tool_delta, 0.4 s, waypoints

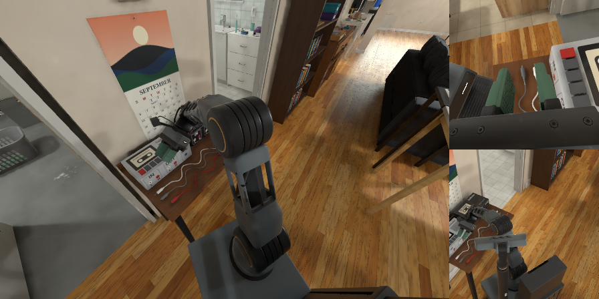R -226 432 368, -54 54 -65, -77 -1 64, 30. Base. Camera 620, 0 73 68, 100 0 0

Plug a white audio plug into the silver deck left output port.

R415499554
